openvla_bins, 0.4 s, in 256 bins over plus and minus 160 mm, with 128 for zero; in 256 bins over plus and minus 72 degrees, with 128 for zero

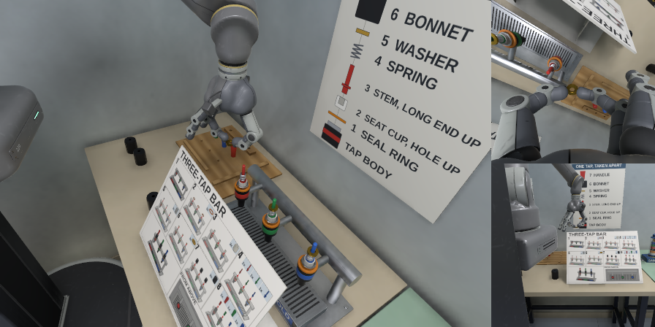R -39 -53 719, -7 76 65, -85 -38 36, 14, tips 0 -21 158, 30 101 174, 0 16 160, -30 105 172. Camera 703, 6 -76 -65

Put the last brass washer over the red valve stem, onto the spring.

153 158 116 128 134 134 0 128 128 128 128 128 128 128 128 128 128 128 128
